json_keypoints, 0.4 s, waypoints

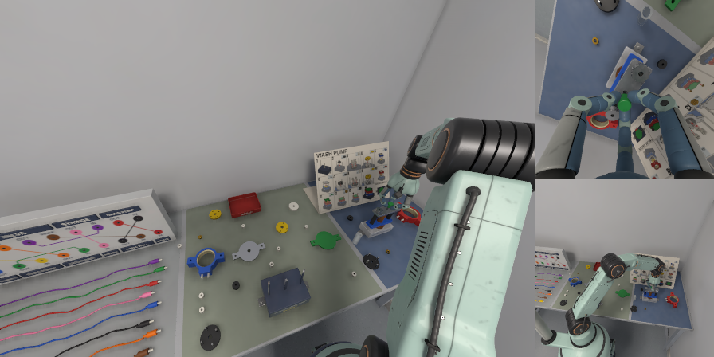R 353 -433 166, -1 1 -100, 100 -1 -1, 13, tips 0 -14 146, 12 6 146, -13 8 146. Base. Camera 52 183 700, 73 -24 -64, -32 -95 0
{"arm": {"points": [354.0, -433.9, 286.4, 336.2, -432.6, 166.6, 369.1, -433.1, 166.2], "thumb": [0.0, -14.4, 145.9], "index": [12.3, 6.0, 146.1], "middle": [-12.9, 8.0, 146.0]}, "base": [0.0, 0.0, 0.000]}

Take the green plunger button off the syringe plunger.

{"arm": {"points": [354.2, -433.7, 349.0, 342.9, -432.5, 229.1, 362.9, -432.8, 228.9], "thumb": [0.0, 1.2, 137.5], "index": [-8.7, -3.9, 134.1], "middle": [5.2, -5.0, 134.0]}, "base": [0.0, 0.2, 0.000]}
